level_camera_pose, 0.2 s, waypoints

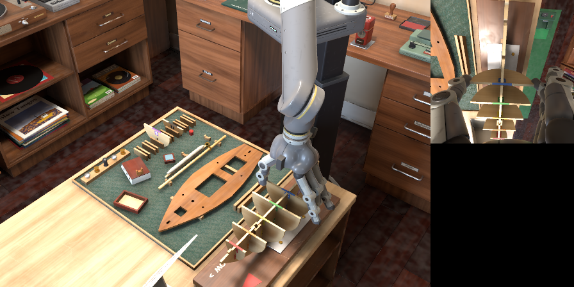R 165 851 813, -2 100 -2, 77 0 -64, 127, tips 0 -77 176, 30 102 174, 0 74 178, -30 99 175. Base. Camera 1806, -2 64 76, 100 2 0
R541713453498600498577500436127t500500500i500500500m500500500r500500500 B500500500

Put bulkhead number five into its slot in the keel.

R541713453498600498577500436112t500509502i500506496m500485502
